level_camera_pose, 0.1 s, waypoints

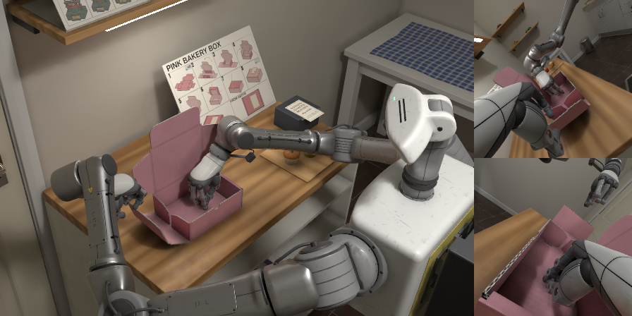R -59 1162 1239, -5 100 -5, -73 -7 -68, 0, tips 18 47 129, 27 55 136, 6 51 133, -11 45 63. L -242 1030 1058, 3 98 18, -70 14 -69, 12, tips 16 -31 122, 18 -70 123, 7 -47 78, -11 -44 69. Base. Camera 2040, 2 62 78, 100 -3 0
R485791560495600495427493432000t500500500i500500500m500500500r500500500 L440758514503598518430514431012t500500500i500500500m500500500r500500500 B500500500

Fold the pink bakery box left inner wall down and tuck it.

R486794560496600497427495432000t500498501i502506502m500502501r500500502 L430764506498597526430517431012t499500500i500499500m500500502r500500502
